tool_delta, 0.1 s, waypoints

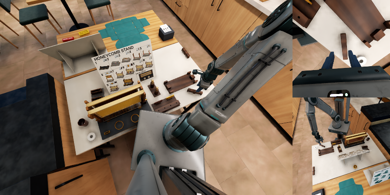R 381 699 390, -1 100 0, 30 0 95, 42. Base. Head 8 66. Camera 1599, 0 91 41, 100 0 0

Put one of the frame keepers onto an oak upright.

R488505510500500500500 B500500500 E499499
